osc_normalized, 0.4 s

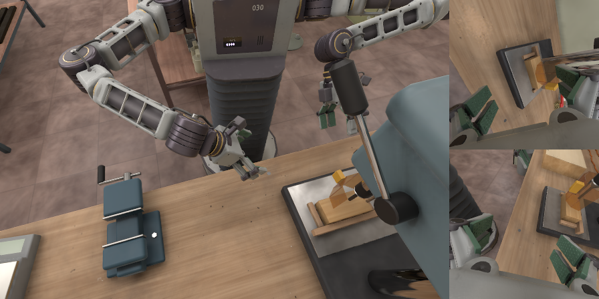R 554 -14 1118, -16 66 -73, 97 23 -1, 112. L 494 253 1130, 69 17 -70, 69 16 71, 112. Camera 848 -85 1655, -51 -1 -86, 4 100 -4

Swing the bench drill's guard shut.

done
